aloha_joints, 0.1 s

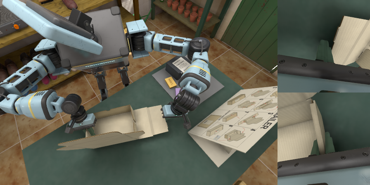R joints 140 36 -102 121 -111 74 -85, 534 -108 23, 51 9 -86, -5 -99 -14, 9. L joints 135 58 -97 96 -66 80 -147, 534 281 24, -2 -36 -93, -6 -93 36, 0. Torso joints 295. Base. Camera 748 141 734, -49 5 -87, 21 98 -7
[2.362, 1.019, -1.696, 1.681, -1.156, 1.397, -2.567, 0.00, 2.442, 0.630, -1.780, 2.104, -1.940, 1.285, -1.491, 0.08, 0.295, 0.000, 0.000, 0.000]

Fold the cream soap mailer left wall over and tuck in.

[2.399, 0.976, -1.685, 1.691, -1.167, 1.434, -2.501, 0.03, 2.437, 0.601, -1.801, 2.095, -1.963, 1.309, -1.475, 0.00, 0.295, 0.000, 0.000, 0.000]
